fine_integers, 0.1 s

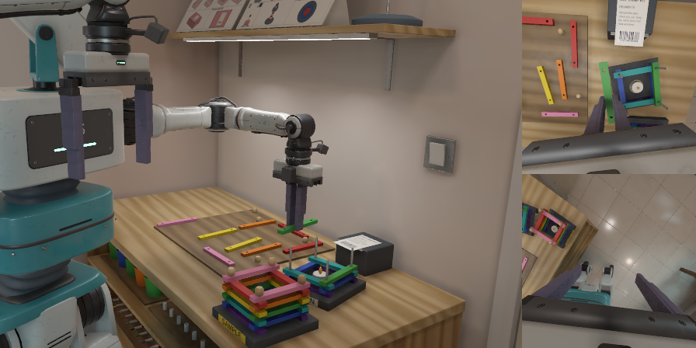R 356 -110 406, 0 0 -100, 0 -100 0, 128. L 398 482 147, 0 0 -100, 97 -26 -1, 17. Base. Camera 925 -667 572, -47 85 -23, 87 49 3
35590,-10968,40551,-31415,3,-3,12800,39825,48193,14657,-24851,-19118,23,1696,0,0,0

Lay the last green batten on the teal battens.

35614,-10979,40537,-31408,0,12,12800,42410,45667,13857,-24514,-19549,25,0,-4,-1,0
